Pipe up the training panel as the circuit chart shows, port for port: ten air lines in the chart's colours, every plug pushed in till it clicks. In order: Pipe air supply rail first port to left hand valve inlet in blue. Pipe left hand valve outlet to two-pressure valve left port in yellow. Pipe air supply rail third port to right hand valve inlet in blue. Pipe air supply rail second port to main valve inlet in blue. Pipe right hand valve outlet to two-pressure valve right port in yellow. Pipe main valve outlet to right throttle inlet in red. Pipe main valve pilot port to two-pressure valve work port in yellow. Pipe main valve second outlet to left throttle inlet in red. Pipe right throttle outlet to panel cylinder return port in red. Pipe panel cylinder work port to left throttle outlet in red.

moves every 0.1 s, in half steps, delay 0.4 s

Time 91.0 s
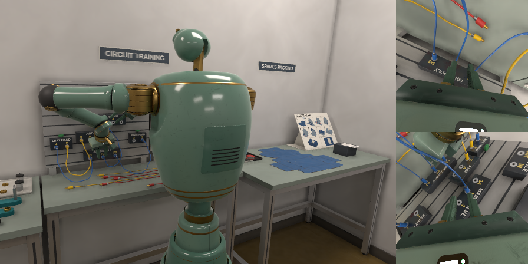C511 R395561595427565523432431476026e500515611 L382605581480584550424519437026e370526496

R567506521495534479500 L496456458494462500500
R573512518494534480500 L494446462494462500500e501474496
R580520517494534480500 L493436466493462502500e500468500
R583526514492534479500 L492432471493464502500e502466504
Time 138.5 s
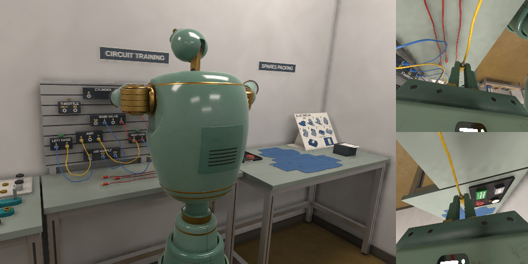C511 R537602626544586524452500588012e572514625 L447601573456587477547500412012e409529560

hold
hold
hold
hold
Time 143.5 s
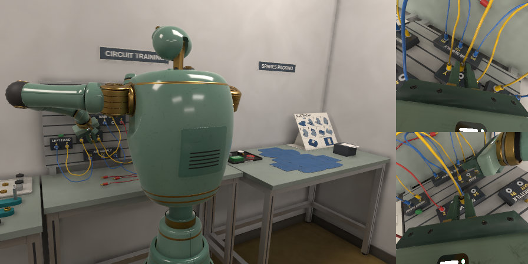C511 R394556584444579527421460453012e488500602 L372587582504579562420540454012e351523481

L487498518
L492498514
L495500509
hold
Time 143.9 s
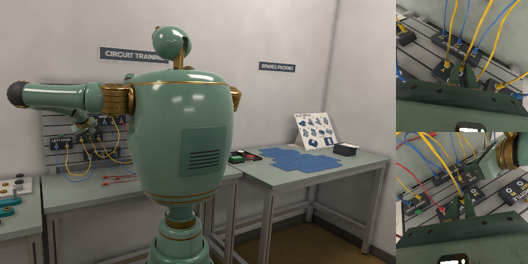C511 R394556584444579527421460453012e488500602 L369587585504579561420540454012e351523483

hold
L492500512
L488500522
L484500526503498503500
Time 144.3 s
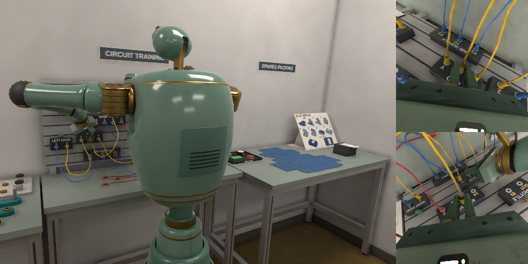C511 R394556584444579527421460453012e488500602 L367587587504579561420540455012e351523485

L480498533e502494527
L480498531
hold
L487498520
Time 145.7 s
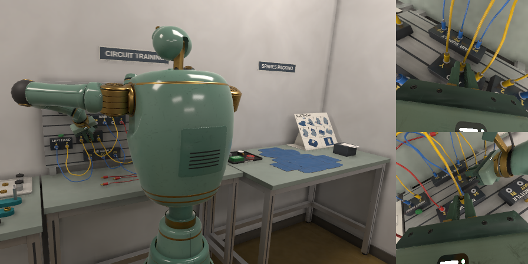C511 R394556585444579527421460453012e488500602 L366587589504579562420540454012e351522488

hold
L504492490
R499500499 L506484479
R491500495 L511470461
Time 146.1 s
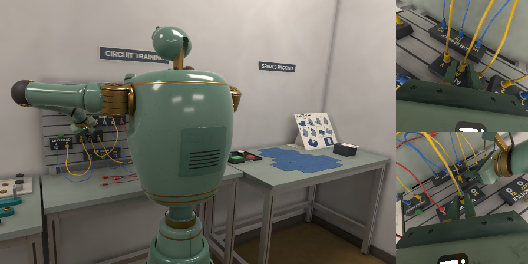C511 R394556584444579527421460453012e488500602 L366587590504578562420540455026e351522488

R478504488 L512462446499500499500
R452516478 L499468439
R432532470 L483486438500502497500
R438548473 L469514442
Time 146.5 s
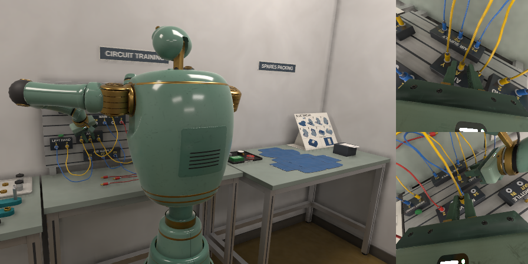C511 R394556584444579527421460453012e488501602 L366585586503578562420540455026e351522485

R455554483500498503500 L467534448499500499500
R472538507 L480528468
R478516523 L494512486
R488504522
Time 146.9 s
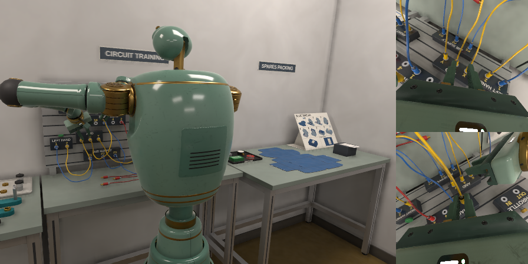C511 R383561579445579526421461453012e480504596 L365580574505578562420541455026e352521472

R495500509
hold
hold
hold
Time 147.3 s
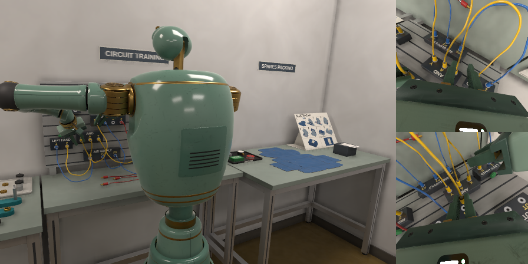C511 R377568581444579526422460453012e475511592 L361585568504578562421540455026e353523464

hold
L500500500
R500500506
R499500516
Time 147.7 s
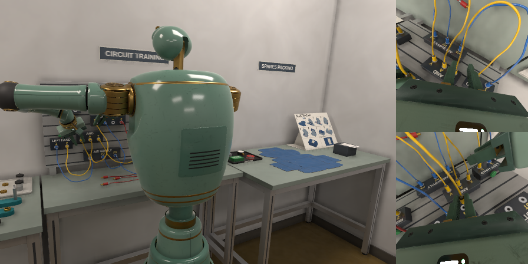C511 R377568582444579526422460453012e474511592 L361585568504579562421540454026e353523464

R498500523
R494500524
R491500522
R491500516
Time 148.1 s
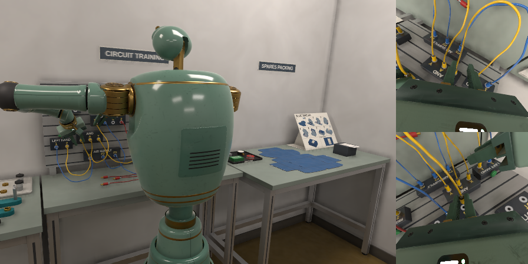C511 R376568583444579526422460453012e474511592 L361585568504579562421540455026e353523465

R493498510
hold
R499498504
hold
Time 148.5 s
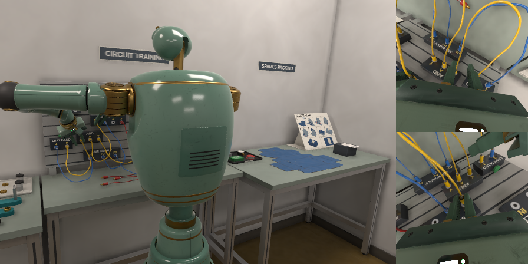C511 R375568588444579526422460453012e475513593 L361585568504579562421540454026e353523465

hold
R495498512501502501500
R491498522
R486498527503502503500
R482498535
R483500533
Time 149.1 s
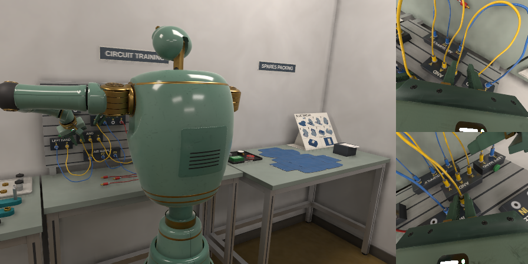C511 R374568588444579526422460453012e474513592 L361585568504579562421540455026e353523465

hold
hold
hold
hold
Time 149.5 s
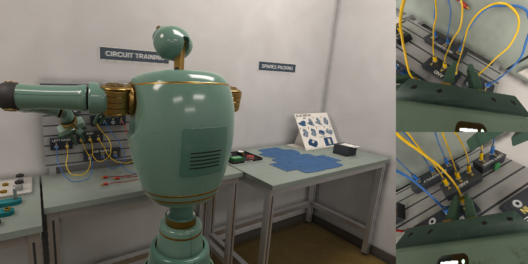C511 R373568590444579525421460453012e473514591 L361585567504578562421540455026e353523464

R496500510
R501500501
R503500500
R503500500501500501514
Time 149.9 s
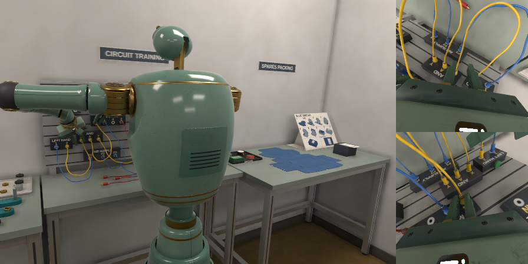C511 R373568591444579525421460453012e473515591 L361585568504578562421540455026e353523465

hold
hold
hold
R501496499
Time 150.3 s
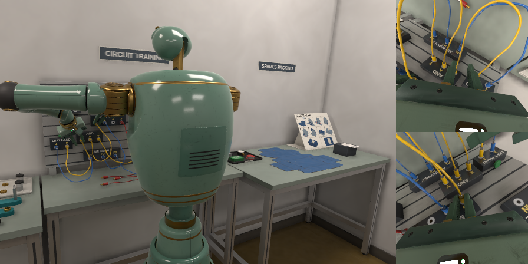C511 R373568591443578527422459453012e474514592 L361585568505579562421540455026e353523465

R510490493e503498506
R519478488 L501498499499496499500
R533456487 L500498494497488500500
R548434490 L498496490494478503500
R555424494 L497496486492470503500
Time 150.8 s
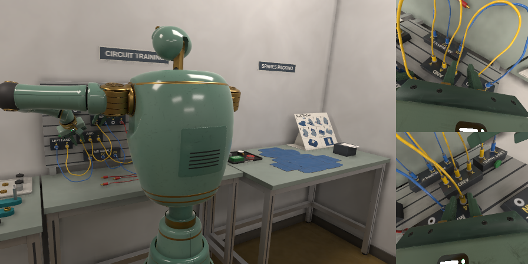C511 R373568591443578527422459453026e474514592 L361585568505579562421540455026e353523465

R555420499 L495494485489466503500
R553422505 L494496483489464503500
R550424508 L494496483489462503500
R547426511499502499500 L497494483489462503500
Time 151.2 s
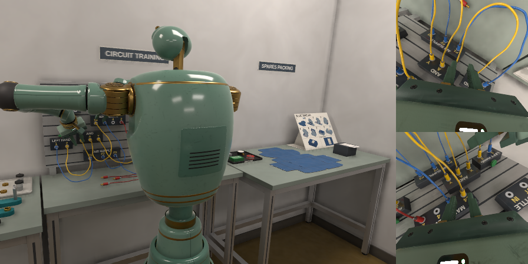C511 R379559588443578527422459453026e479507596 L361585567499580560425539447026e353523464

R546430512 L498494482489462503500
R549438515499504499500 L499496480489462503500e496484531
R553446516499506499500 L506500479489464503500
R559458516498510496500 L512500475489464503500
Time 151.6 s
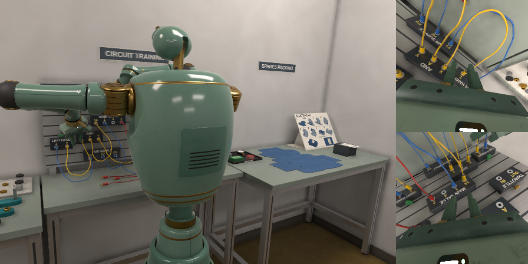C511 R392541590443577527422459453026e491493601 L359584563481585550443532424026e352522468

R566472517498512496500 L519504474489464503500
R573486516497518494500e549482512 L526506472489464503500
R581500518498522493500e549486512 L536510467489462503500
R588518519497528492500 L544512464489462503500
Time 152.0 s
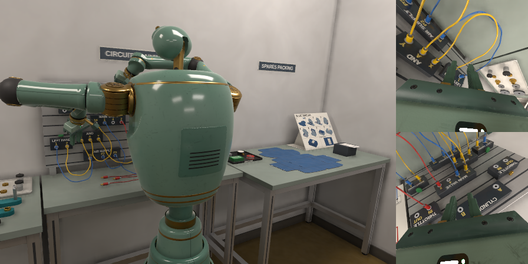C511 R402529593444578529420459456026e501486603 L360584559468587536466525409026e352519474

R596534520495532490500 L551514463487464502500
R598550520497536489500 L557516462489468503500
R598560520497538489500 L559518462490470502500
R596568517495538487500 L559520465492474500500
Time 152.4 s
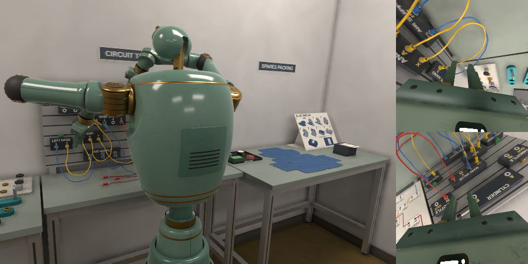C511 R415527596450580534414462465026e510483605 L364585554459589522488518402026e351518481

R593572515495538487500 L558520467492476500500
R590578512495538487500 L558520469493478502500
R588582514497540489500 L557522471493478502500
R584584512497538489500 L551522477493480502500e519518559
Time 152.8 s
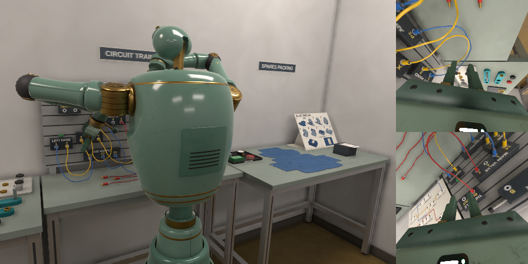C511 R435536600465584542406467488026e520483608 L376589546455589505512511401026e352518495

R581586510495538487500 L547524478494482500500e522512556
R577590508495538487500 L543526483494484500500
R572590507497538489500 L538528486494486500500
R568592506497536489500 L532530492497486500500
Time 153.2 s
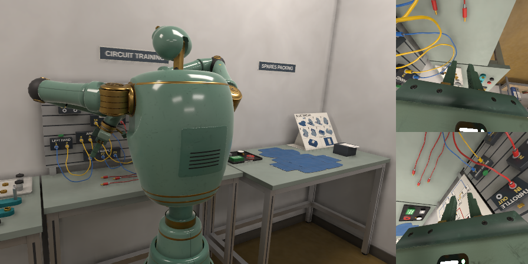C511 R454552603484587547405474515026e525486611 L388593539454588492528506404026e356521507

R565594503497536489500 L528532496497488500500
R561596502497536489500 L523532502497490500500e517524526
R557598503498534490500 L517534505497492500500e517514526
R552600502498534490500 L512536508497492500500
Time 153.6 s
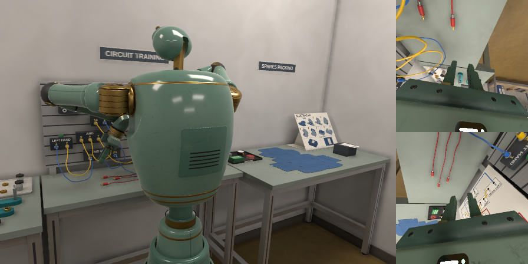C511 R470571606504589545411483542026e526495615 L397599536454587483539503408026e360525518

R548602501498534490500 L508536512499494499500
R542602498497534492500 L502536515499496499500
R538598497497532492500e504584504 L499536518500496500500
R530584497497526492500 L498532517
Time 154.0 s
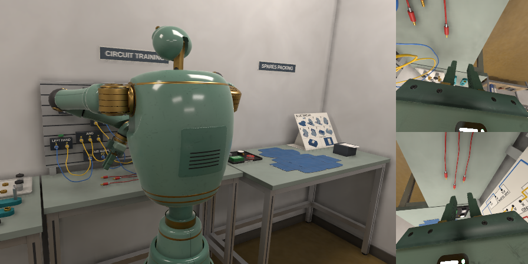C511 R485594606525589539425492566026e524512619 L402607536456587477547501412026e365532525

R521562498498518496500 L496524516
R511536497499510499500 L495514509
R504514498 L497506503
R501502499500502500500
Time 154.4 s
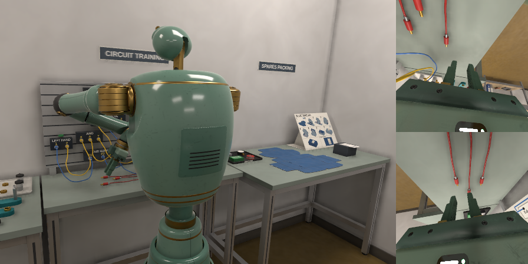C511 R493613606538587530442498581026e523525620 L403614539457586474550500414026e367536527

hold
hold
hold
hold
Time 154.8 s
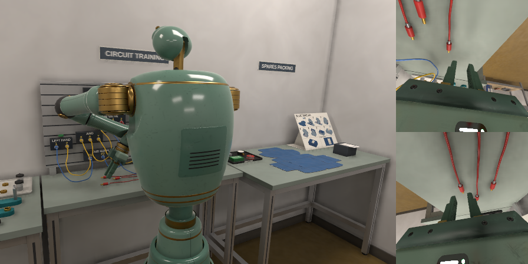C511 R496622606543587525449500586026e524532620 L402618541457586474551500414026e367538527

hold
R499500499
L499498499
hold
R500498500
hold
R500500500
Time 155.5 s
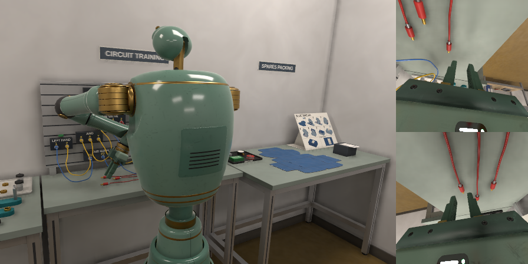C511 R495622606543586525450500586026e523532620 L402617541457587475551500414026e367538527

R501510501500498500500
R503520503500496500500
R506532503500494500500
R506536503
R501530501
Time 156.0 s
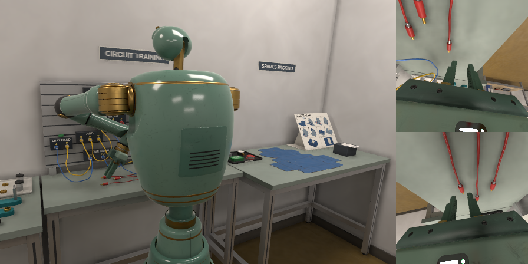C511 R495623606543587525450500586026e523532620 L402617541457587475551500414026e367538527

R500522500500498500500
R500512500
hold
hold
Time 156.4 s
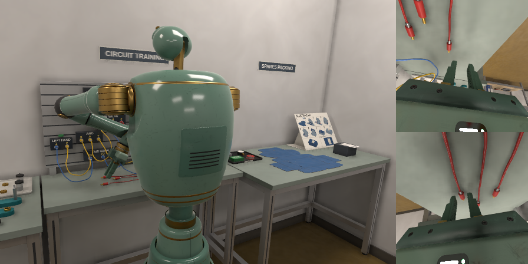C511 R496629607543586526447500585026e523536619 L402617541457587475551500414026e367538527

R501502499501500501474
hold
R500502500
hold
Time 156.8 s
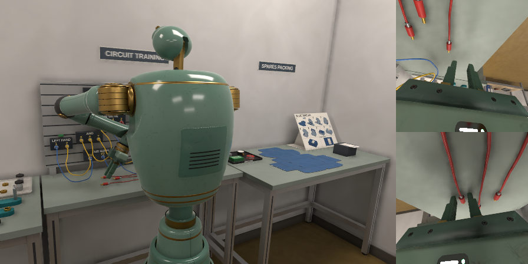C511 R496631607543586527447500585026e522538619 L402617541457587475551500414026e367538527

hold
hold
R507494507
R518486513
R539472523
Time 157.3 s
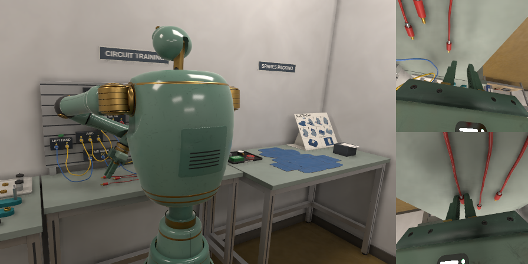C511 R496631606543586527447500585012e522538619 L402617541457587475551500414026e367538527

R558464532 L503500500
R571468538 L514500502
R580476544499502499500 L531500507
R582482546 L556502522
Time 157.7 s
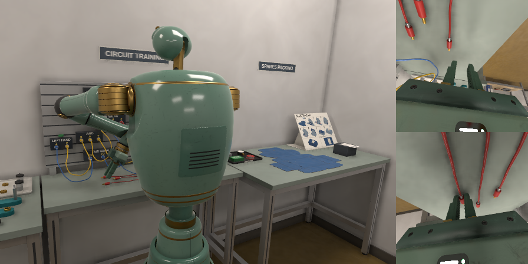C511 R499629608542587527446499584012e524536619 L402617541457587475551500414026e367538527

R584484548 L575508537
R585486546 L590514550e578520569
R584488545e592492474 L590516562e586516569
R582488546500502500500e602508463 L588514570
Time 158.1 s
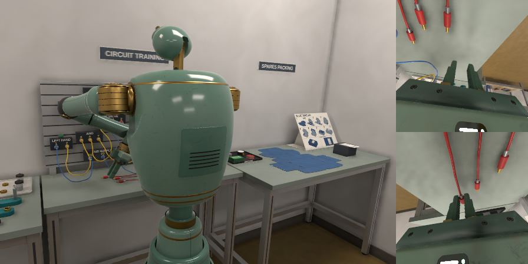C511 R513623617542587526447500585012e540529621 L406618543457587475551500414026e369539529

R580488544e596512458 L584508577
R565490536e568508465 L575502583
R548494525500500497500e547512473 L568500585
R525496515 L552498576
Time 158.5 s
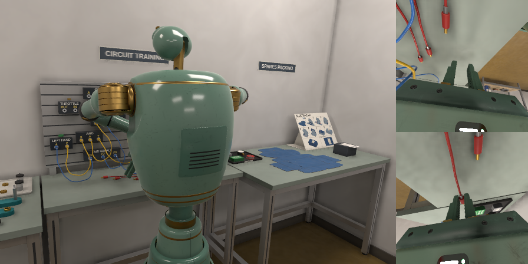C511 R531621627542587526447500585012e559524617 L424621554456586474551500414026e385543543

R512498505 L539496561
L521496539503500500500
L508498518
hold
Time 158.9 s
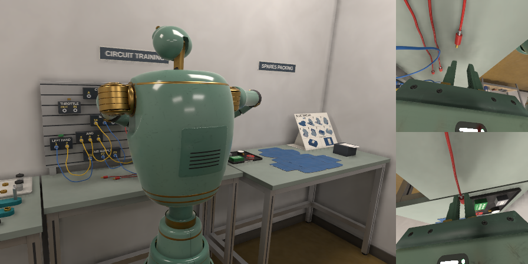C511 R543619634543587526448501585012e576527609 L441621573457586474551499414026e408545554

hold
hold
hold
L506510503
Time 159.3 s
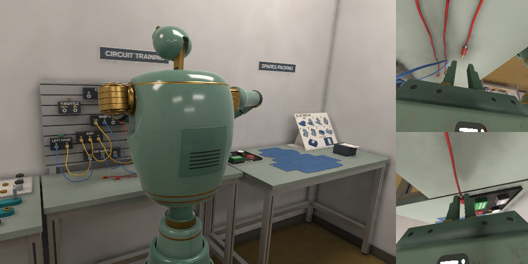C511 R544619634543587526448500585012e576527609 L444621578457586474551500414026e413544556

L512522508
L515532511500502500500
L513538509
L509534505
L504524501
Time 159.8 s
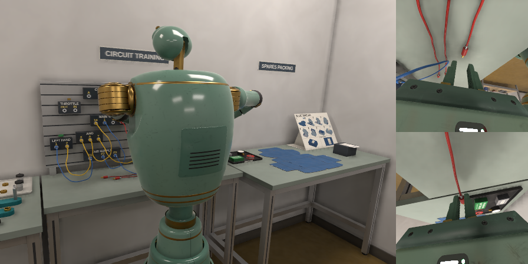C511 R544619634543587526448500585012e576527609 L444622579457587474551500414026e414545556

L503512500
L500504500
hold
L500500500501502499474
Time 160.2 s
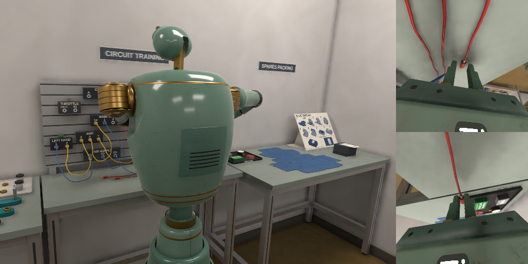C511 R544619634543587526448500585012e576527609 L447629581456586474550500414026e419549555

hold
L500500500500500500500
hold
hold
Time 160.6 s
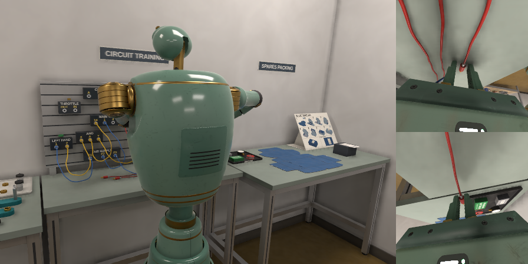C511 R544619634543587526448500585012e576527609 L447630581456586475550500414026e420550555

hold
R499492499 L500488500
R494484497 L501470499
R486470495500498500500 L503442494500502500500
R474456493500492500500 L504420487500504500500
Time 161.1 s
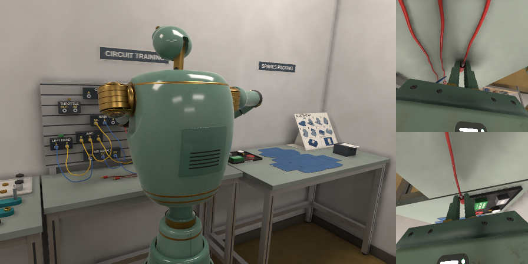C511 R544619634543587526448500585012e576527609 L447630581456586475550500413012e420550555

R451444488500484500500 L503408473500508500500e468444508
R430436484500478500500 L504410457497512500500
R413438482501472499500 L504424446497518500500
R406442478501468499500 L502442442499520501500
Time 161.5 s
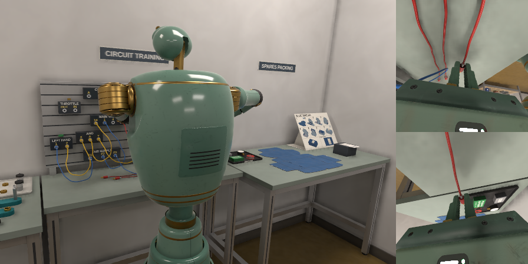C511 R542615634542587526446500584012e577525608 L448622580456587476549500413012e418546556

R403446475500466500500 L498454443499520501500
R400446473500466500500 L491458448499522501500
R404446468499464499500 L478458456499522501500
R407442465500464500500 L467456464497524500500
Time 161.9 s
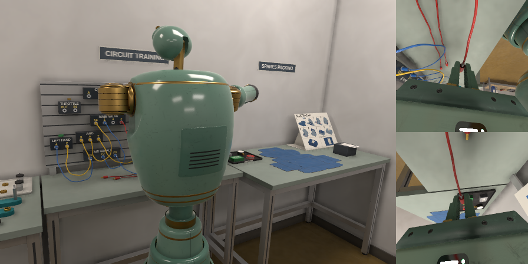C511 R527602631537586534432500574012e571520612 L449605571454587481539500408012e411534557

R411440461500464500500 L458452475497526500500
R413438458500464500500 L451448482499526501500e455450481
R415436457500462500500 L444446489499526501500e448446474
R416436452499462499500 L440444494499528501500e446440467
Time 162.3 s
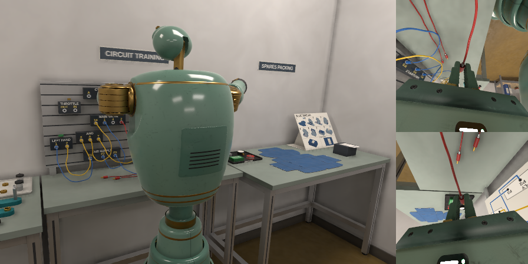C511 R506591625528586543416500554012e556513617 L446596561452587489524501403012e406527556

R417436451499462499500 L435442497499530501500e442434457
R419434449500464500500 L431440501499528501500e437436447
R420434448499464501500 L428440504499528501500
R420434448499462501500 L425440507499528501500
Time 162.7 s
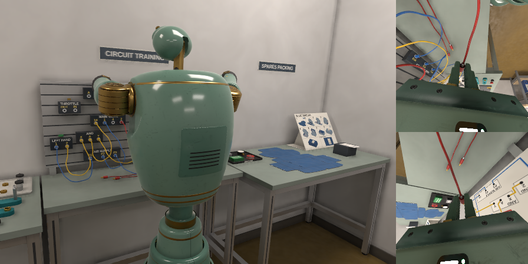C511 R488578616515586549404500529012e542504618 L435585558450587498504500400012e396516552

R420436448500462500500 L424440509500530503500
R417436448500464500500 L420438510501532501500
R414440448500464500500 L417440510500532500500
R412446448500464500500 L417442510499532501500
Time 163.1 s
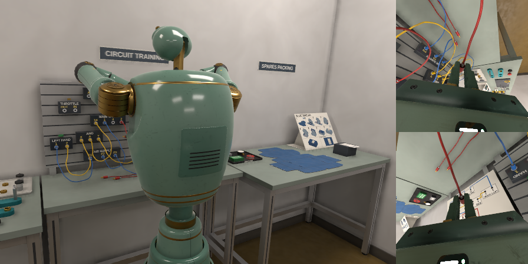C511 R471564605502586551400501503012e529494615 L420573559451587508482500402012e383503541

R406456451500464500500 L413444512499534501500
R401468454500466500500 L413446512500536500500
R395486463500470500500 L411452511501538501500
R394504470499476501500e425520475 L414462510501538501500
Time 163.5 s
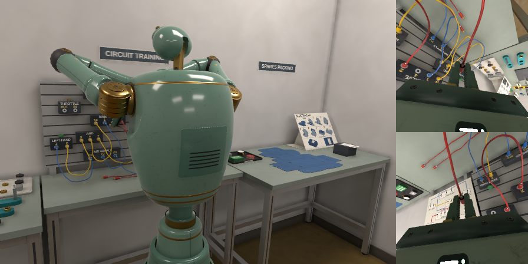C511 R454551594488586550403501476012e518486610 L403560561454587520460500408012e369492521

R397528484500484503500e424536479 L421476509500536503500
R404548498500490503500e427548482 L430486511499532501500
R410562509 L438496511500528500500
R414568516 L441500514500526500500
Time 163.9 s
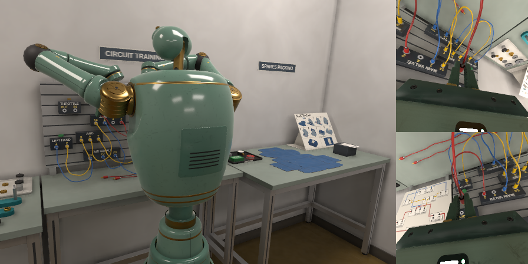C511 R430546585478586545412502453012e500484601 L382549564462586533434500424012e358493490

R419564523 L444504519501524501500
R426556530501500501500 L447504525501520501500
R441542538 L456504530501514501500
R456530539 L466504531500508500500
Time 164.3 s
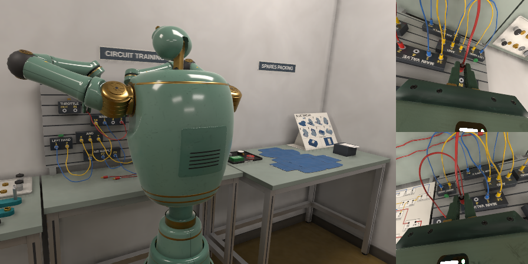C511 R412556585475586544414501449012e488492598 L370547566469586539421500439012e356498480

R476516529 L481502523
R491506516 L492500512
hold
hold
